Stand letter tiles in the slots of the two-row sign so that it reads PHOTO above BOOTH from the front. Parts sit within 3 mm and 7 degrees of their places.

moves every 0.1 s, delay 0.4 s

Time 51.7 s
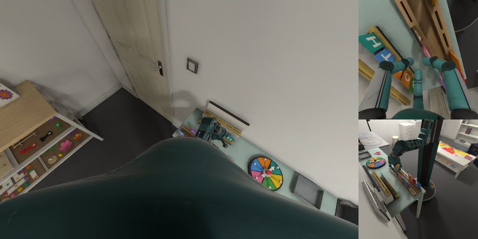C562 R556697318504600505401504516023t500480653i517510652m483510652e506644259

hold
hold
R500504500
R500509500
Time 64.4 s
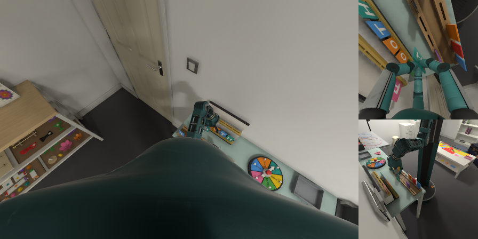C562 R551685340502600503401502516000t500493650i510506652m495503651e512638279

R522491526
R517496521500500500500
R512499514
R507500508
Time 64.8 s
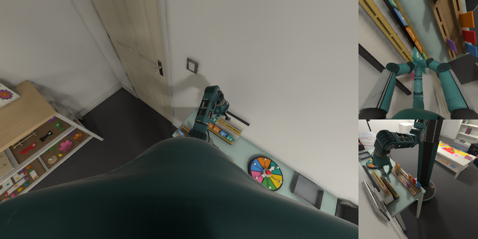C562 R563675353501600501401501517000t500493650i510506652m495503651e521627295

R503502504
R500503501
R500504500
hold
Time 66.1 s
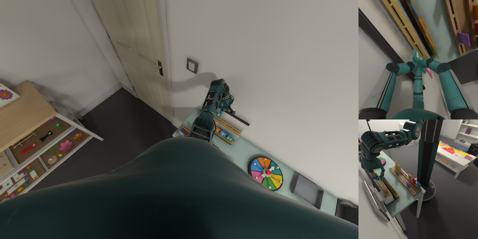C562 R569677360501600500402501518000t500493650i510506652m495503651e525620303

R500506499
R500508500
R500507501
R500505500
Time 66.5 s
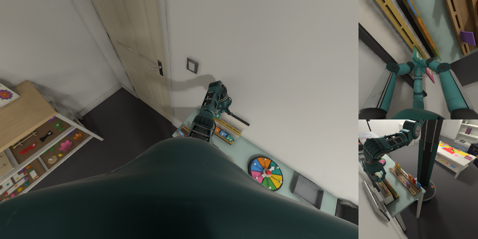C562 R569681360502600499402502522000t500493650i510506652m495503651e525618304

R500503500
hold
hold
Rt500523483i465480468m531482469
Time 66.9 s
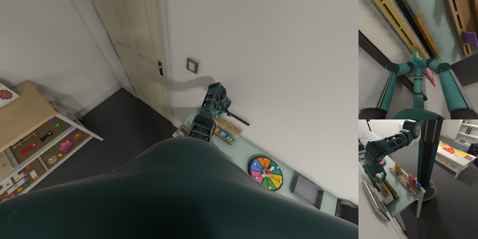C562 R569684360502600499402502522000t500493650i510506652m495503651e525618304

Rt500517489i472484478m524486479
Rt500503498i489494493m506496494
Rt500492502i502501500m493504501
Rt500491503i504502501m491505502
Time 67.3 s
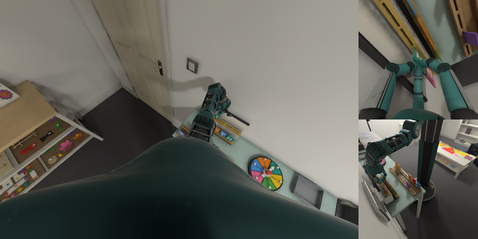C562 R569685361502600499402502522000t500493650i510506652m495503651e525618305

Rt500491503i504502501m491505503
R501499500t500494502m493504502
R501493501t500499500i501501500m498501500
R501487501t500499500i502501500m497502500
R500482500t500498500i503502500m496502500
R497482497
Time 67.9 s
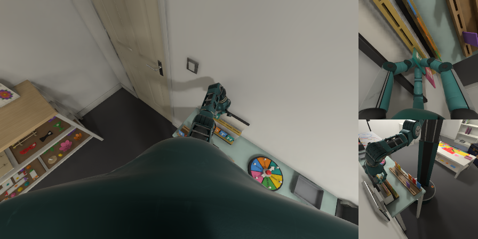C562 R569685360502600499402502522015t500484653i514508653m487508653e525618304

R489489488t500498500m498501500
R481500477
R473510467500499500500m501500500
R468516462501498500500
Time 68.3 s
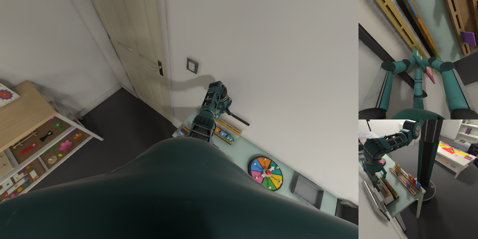C562 R569680360502600499402502522019t500482653i515509653m484509653e525618304

R465520459502498499500
R465520459
R465520459501498500500
R466520460501498500500
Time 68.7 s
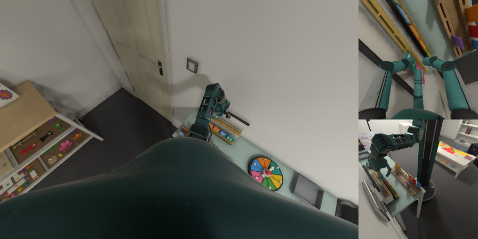C562 R560680350502600500402502521023t500480653i517510653m482510653e517632290

R467520460501498500500
R468519462501499500500
R473516467501499500500
R478513474
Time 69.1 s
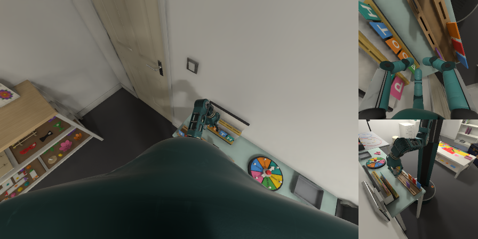C562 R547687335504600503402503519023t500480653i517510653m483510653e509640275

R485509483
R491506490
R497504495
R499504498
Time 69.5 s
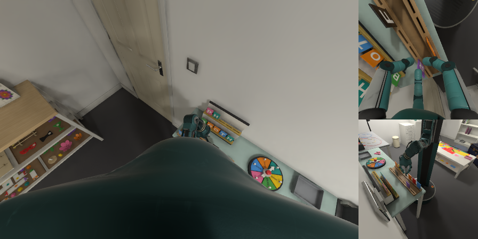C562 R534695320504600505401504517023t500480653i517510653m483510653e502645255

R500504500
hold
hold
hold
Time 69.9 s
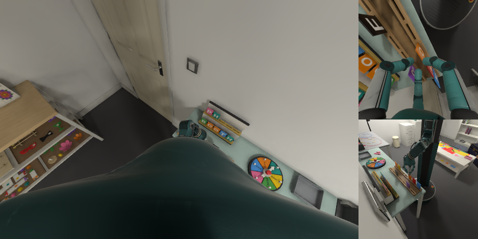C562 R530698314504600505401503516023t500480653i517510653m483510653e501645249

R500504500
R500508500
R500515500
R500519500
R500517500
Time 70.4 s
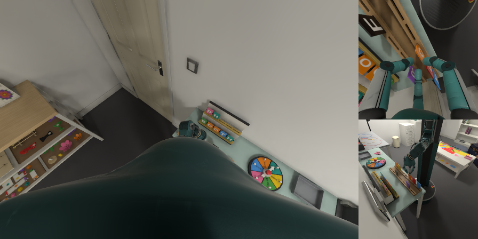C562 R530699314504600505401503516023t500480653i517510653m483510653e501645249

R500511500
R500505500
hold
hold
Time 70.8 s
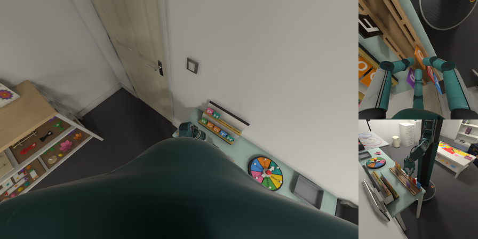C562 R530705314504600504401503516023t500480653i517510653m483510653e501645249

Rt500506500i495497500m505497500
hold
Rt500506500i495497500m505497500
Rt500506500i495497500m505497500
Rt500506500i495497500m505497500
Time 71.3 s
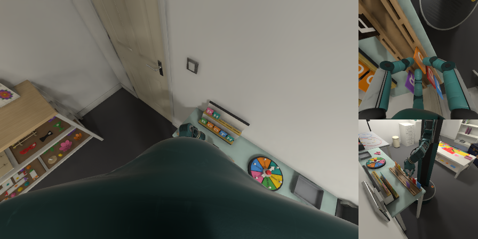C562 R530707314504600505401503516023t500480653i517510653m483510653e501645249

Rt500506500i494497500m505497500
Rt500501499i499499499m505497499
Rt500503499i496498498m502499499
Rt500514492i481489488m516491489
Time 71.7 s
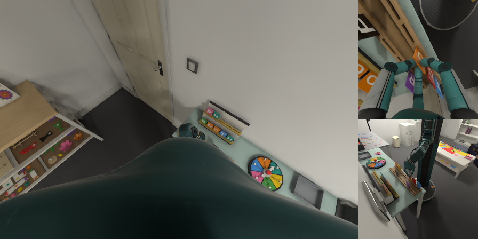C562 R530707314504600505401503516009t500488653i512507653m489506653e501645249

Rt500525485i469482476m528484477
Rt500530477i461478463m535480465
R500500500t500529479i462478464m534481467
R500496500t500528479
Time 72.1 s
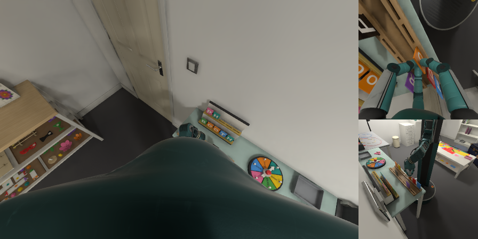C562 R530707314504600505401503516004t500491653i511506654m492505653e501645249

R500490500
R502481502
R506472505
R516468511
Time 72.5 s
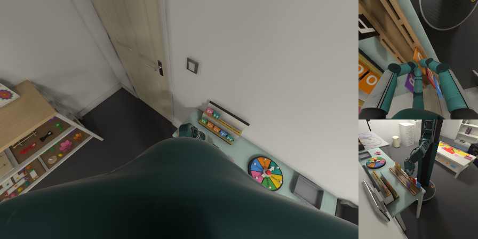C562 R530707314504600504401503516000t500494651i510506653m495503651e501645249

R527470518
R537473524499500501500
R542476527498500501500
R544477529
